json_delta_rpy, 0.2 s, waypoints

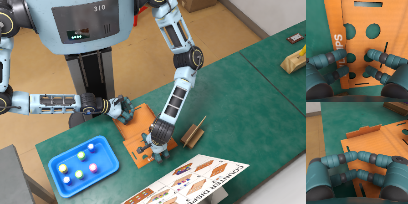R 235 113 16, 13 84 -53, 99 -16 0, 0, tips 19 -6 108, 19 7 108, -19 6 104, -19 -6 104. L 426 135 0, -10 -2 -99, -98 -18 10, 32, tips 18 24 109, 19 -25 109, -19 -22 109, -19 24 109. Base. Camera 749 -89 974, -47 27 -84, 37 92 9

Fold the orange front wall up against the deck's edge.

{"right": {"position": {"x": 0.7, "y": -3.0, "z": -9.8}, "rotation": {"roll": 0.0, "pitch": 0.3, "yaw": -0.1}, "thumb": {"thumb_x": 0.0, "thumb_y": 1.7, "thumb_z": -0.7}, "index": {"index_x": 0.0, "index_y": -1.0, "index_z": -1.0}, "middle": {"middle_x": 0.0, "middle_y": 5.1, "middle_z": 3.5}, "ring": {"ring_x": 0.0, "ring_y": -5.1, "ring_z": 3.4}}, "left": {"position": {"x": 0.8, "y": 1.0, "z": -9.4}, "rotation": {"roll": -0.1, "pitch": 1.2, "yaw": 0.1}, "grip": 0.36, "thumb": {"thumb_x": 0.0, "thumb_y": -0.2, "thumb_z": -0.1}, "index": {"index_x": 0.0, "index_y": -11.4, "index_z": 6.5}, "middle": {"middle_x": 0.0, "middle_y": -16.7, "middle_z": 7.5}, "ring": {"ring_x": 0.0, "ring_y": -0.3, "ring_z": 0.0}}}
